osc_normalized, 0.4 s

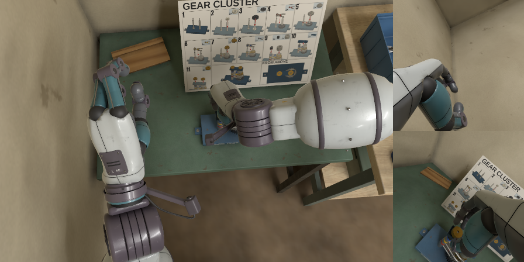R 689 -1 993, 2 -2 -100, 100 2 2, 32, tips 21 31 153, 34 84 154, 9 83 154. L 644 194 1386, 95 -28 -15, -22 -23 -95, 14, tips 24 -34 133, 26 -83 135, 9 -54 93. Camera 369 153 1849, 32 -8 -95, -26 -97 -1

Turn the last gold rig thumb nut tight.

[0.002, -0.002, 0.004, -0.003, -0.009, 0.334, 0.47, 0.000, 0.000, 0.000, 0.000, 0.000, 0.000, 0.000, 0.000, 0.000, 0.001, 0.000, 0.000, 0.000, 0.000, 0.000, 0.76, 0.000, 0.000, 0.000, 0.000, 0.000, 0.000, 0.000, 0.000, 0.000]
